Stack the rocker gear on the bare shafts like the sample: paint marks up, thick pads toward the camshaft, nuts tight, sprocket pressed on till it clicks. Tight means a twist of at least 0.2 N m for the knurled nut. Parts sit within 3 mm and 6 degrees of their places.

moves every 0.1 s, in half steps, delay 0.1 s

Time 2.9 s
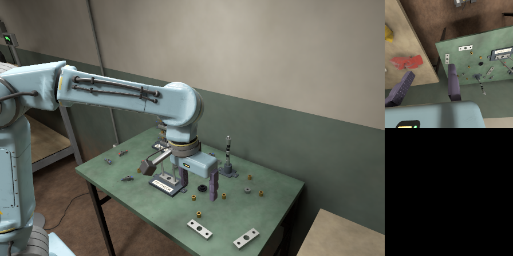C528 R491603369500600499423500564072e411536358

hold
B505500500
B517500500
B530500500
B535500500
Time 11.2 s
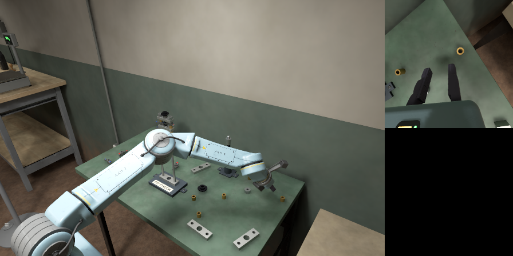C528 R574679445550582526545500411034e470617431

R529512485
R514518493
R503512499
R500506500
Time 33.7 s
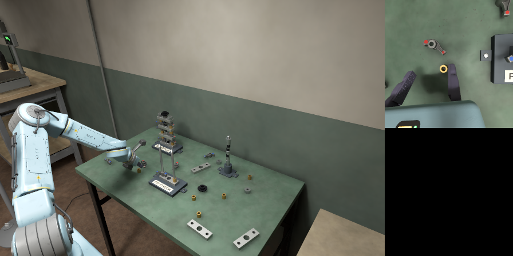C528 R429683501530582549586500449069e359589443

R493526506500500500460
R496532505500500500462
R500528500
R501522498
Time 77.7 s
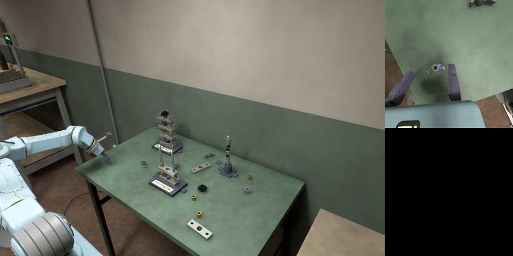C528 R388680516548582532556499417072e325620430

R496514500
R498506499
hold
hold
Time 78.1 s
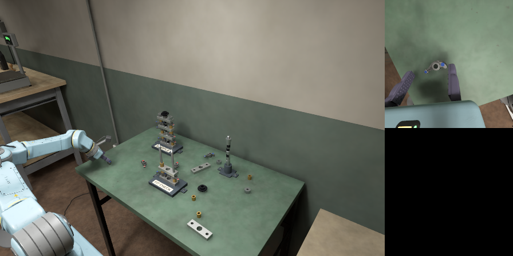C528 R387683517548582532556500417072e325622430

R500512504500498500500
R499526506e503522508
R500530504500498500500e500524504
R499526502e499520502
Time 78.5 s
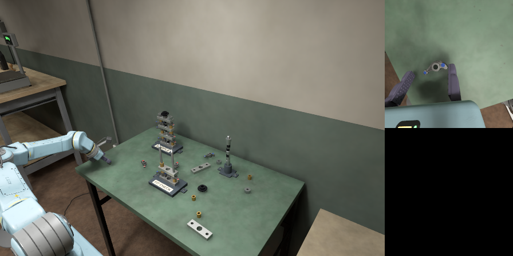C528 R387687518548582532557500418072e325625431

R500520500
R500514500
R500508500
hold
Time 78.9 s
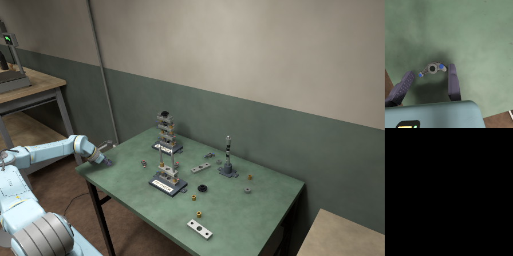C528 R387691518547582533557500418072e325627431

hold
hold
R500500500500500500460
R500500500500500500460
R500500500500500500460
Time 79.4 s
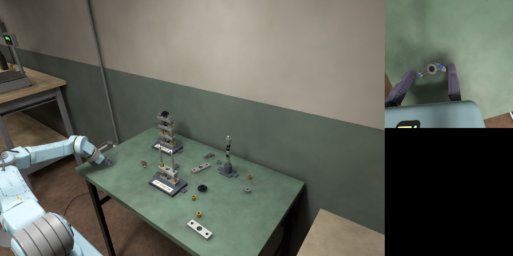C528 R387691518547582533557500418066e325627431

R500500500500500500460
R500500500500500500490
R500500500500500500490
R503488499500500500490
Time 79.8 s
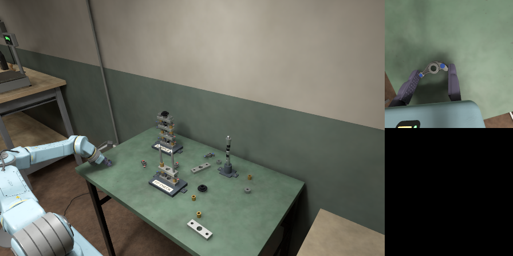C528 R386691518547582533557500418058e325627431

R503468499
R515448492
R539434478500496500500
R563430465500494500500
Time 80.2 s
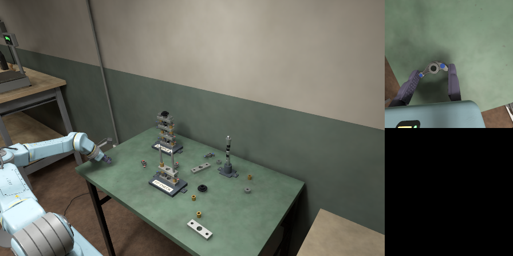C528 R389683516547582533558500418058e326619430

R575434458500494500500
R581438454500492500500
R587438450500490500500e533422500
R587440450500488500500
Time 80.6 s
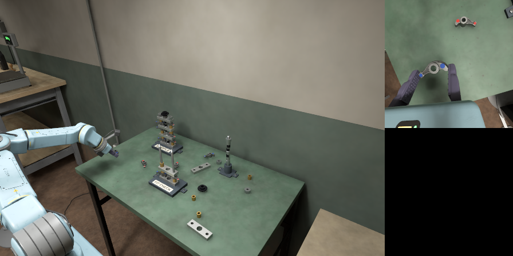C528 R405669507544582536563500422058e331602430

R585442451499488497500
R585442451499488497500
R585442451500488500500
R587442450500490500500e562430496
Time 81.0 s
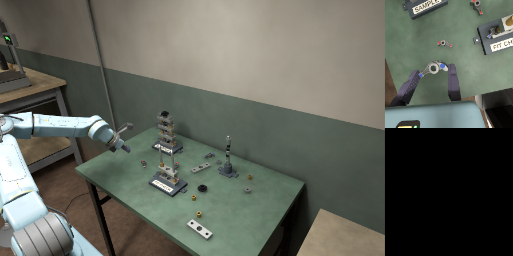C528 R424656496541582540570500428058e343584429

R587442450500490500500e562438496
R585442451498490499500e562442494
R585444451498490499500e565446493
R579454453500492500500e562454494
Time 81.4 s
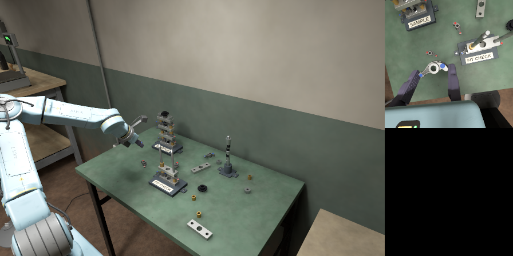C528 R442643485538582543575500434058e357571428

R570466460
R554486470500498500500
R534506480
R515514492
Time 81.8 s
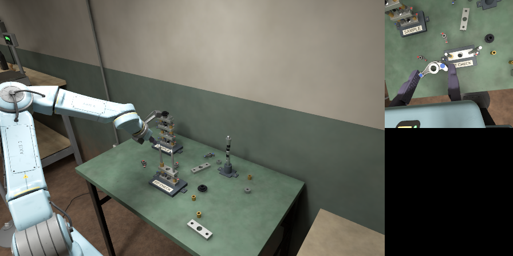C528 R456638477536582544577500437058e367566428

R505508498
R503502499
hold
hold
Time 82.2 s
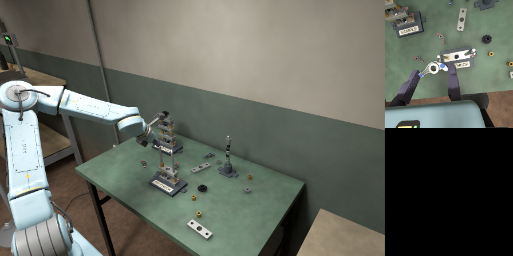C528 R457640476536582544577500437058e367566429

R500500500
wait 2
R502500501
R505500504
R507500508
R507500508
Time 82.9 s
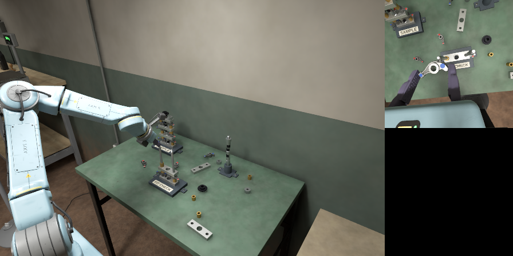C528 R458640477536582544577500436058e368567429

R508500506
R508500506
R508500506
R507500508500502500500
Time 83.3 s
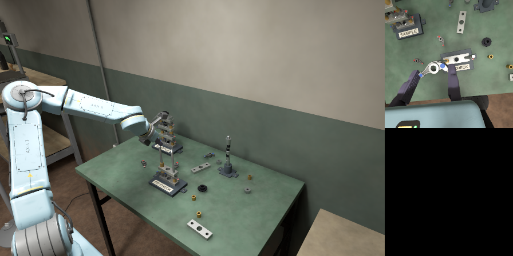C528 R460640479536582544577500437058e370567431

R506502507
R505504504
R504506502
R502510501
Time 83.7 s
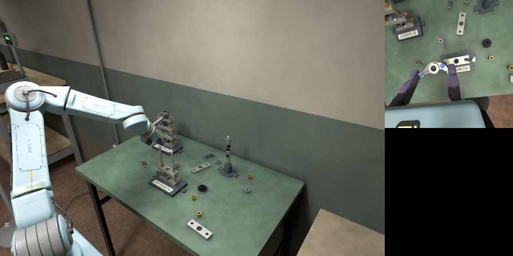C528 R461641480537582544577500436058e371568432

R500512500
R500510500500502500500
R500510500
R500510500
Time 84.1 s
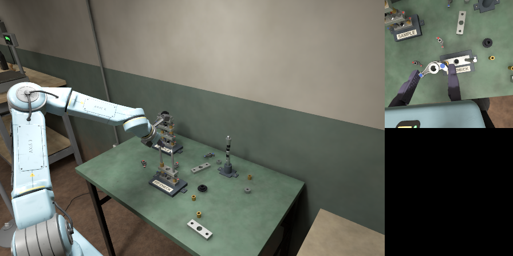C528 R461643480537582543576500435058e371569433

R501510498
R500510500
R500510500
R500510500
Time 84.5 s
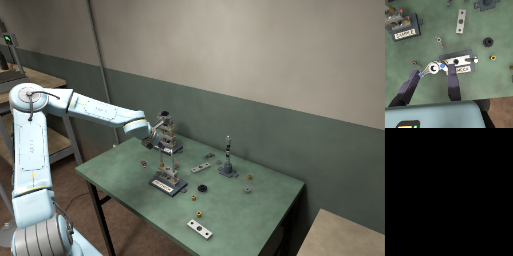C528 R461645480537582543576500435058e371570434

R500508500e497510507
hold
hold
hold
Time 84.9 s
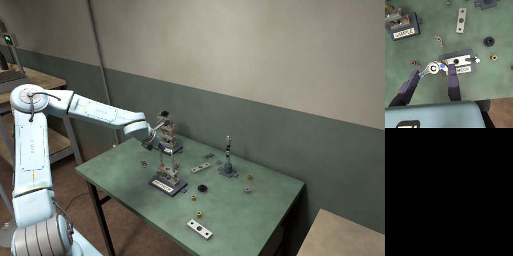C528 R461646480537582543576500435058e371571435

R500512500
R500526500
R500542500
R500550500
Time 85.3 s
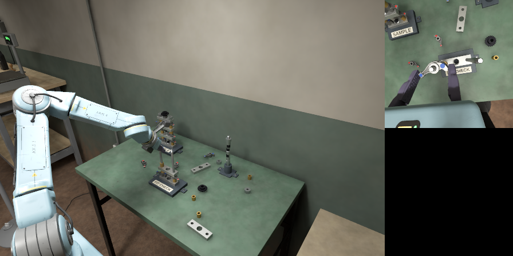C528 R461652480537582543576500435058e372574437

R500552500
R500550500
R500542500
R500534500
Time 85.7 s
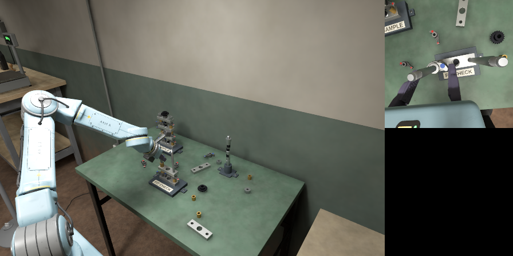C528 R461662480537582543576500435058e373580442

R500524500e499522515
R500518500
R500508500
hold
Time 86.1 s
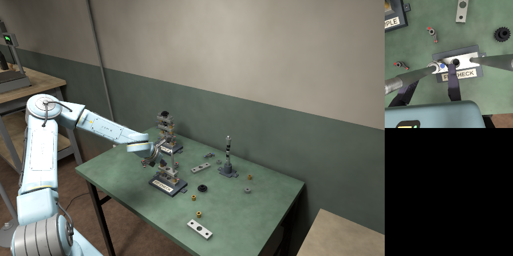C528 R461666480537582544576500435058e373583444

hold
R503502499500500500514
R506502496
hold
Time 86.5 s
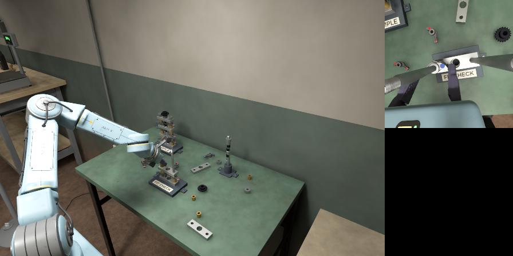C528 R462666479537582544576500435066e373583445

R501496498
R493482492
R484464482
R474438470500502500500
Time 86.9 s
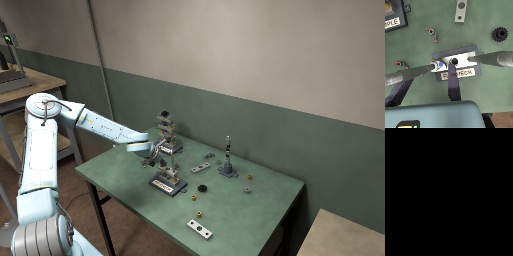C528 R460663477537582544576500435072e372579442

R463420471500506500500e457440436
R452428508500512500500e444464445
R444452553498516499500e442498468
R445482585498518499500e443534500
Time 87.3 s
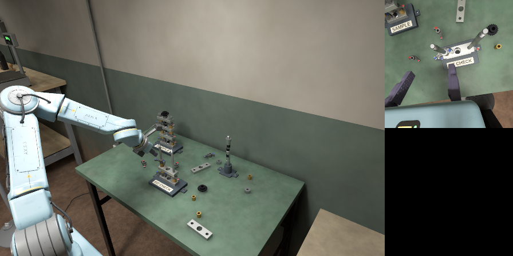C528 R450648479540582541571500430072e361571431

R444506595500520500500e446566526
R449544591500520500500e453588540
R455576576502520501500e464598545
R466594559502520501500
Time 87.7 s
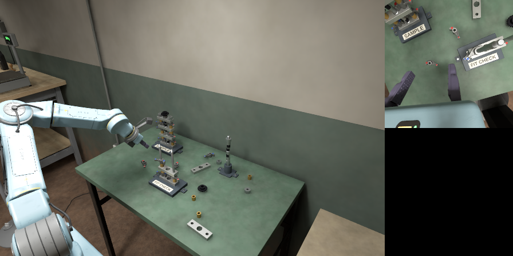C528 R440656498546582534560500420072e351589438

R470602545500518500500
R476598533500514500500
R484584524502510501500
R491560514
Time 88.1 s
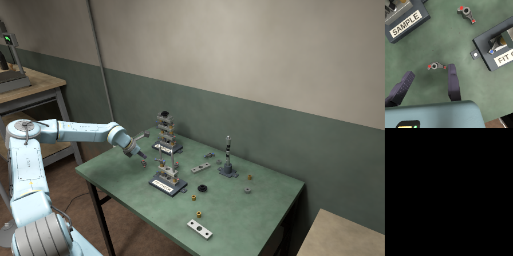C528 R435677506550582528550499413072e348607445

R495542506
R496524503500500500500
hold
R500500500
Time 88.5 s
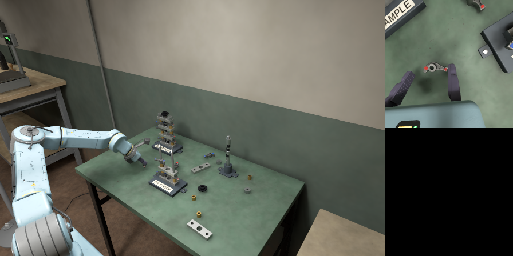C528 R434683507550582528550500413072e348611446

hold
hold
R499514502
R500526504
R500530504
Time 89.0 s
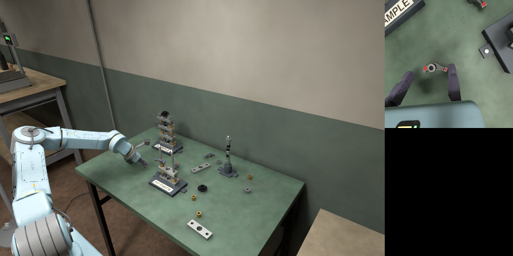C528 R434686508550582528550500413072e349613447

R500526500
R500520500
R500514500e499510502
R500508500e497510501
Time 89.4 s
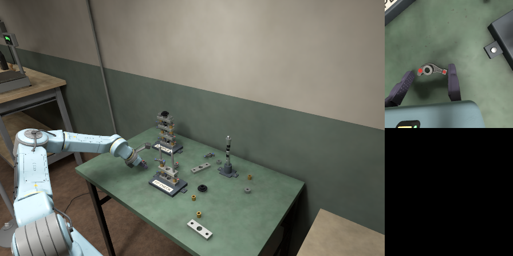C528 R434690508550582528550500413072e349616448

hold
hold
hold
R500500500500498500460
R500500500500500500460
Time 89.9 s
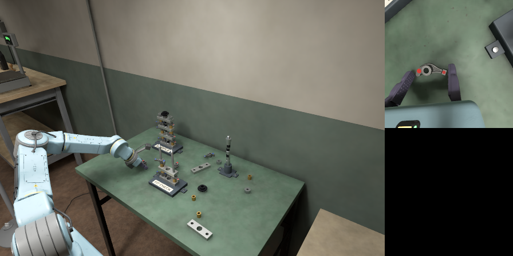C528 R434691508550582529550500414071e349616448

R500500500500500500460
R500500500500500500460
R500500500500500500490
R500500500500500500490
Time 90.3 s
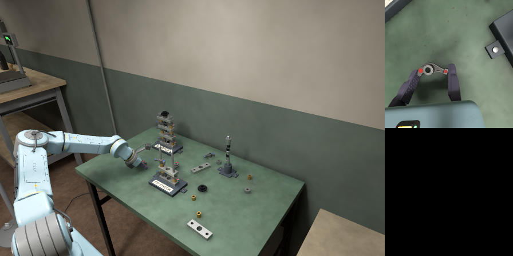C528 R434691508550582529550500413058e349616448

R501488498500500500490
R500466496
R498444477500498500500
R497432446500494500500
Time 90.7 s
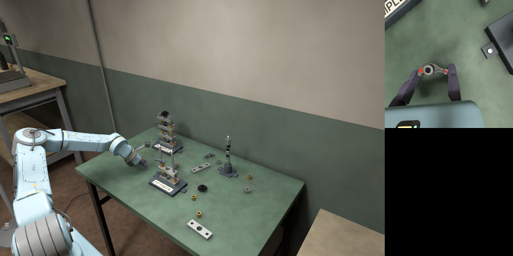C528 R434684506550582529551500414058e348611446

R498428420500492500500e481412456
R502432406500490500500e484412450
R509434400500486500500e493412448
R518434400500484500500e503416451
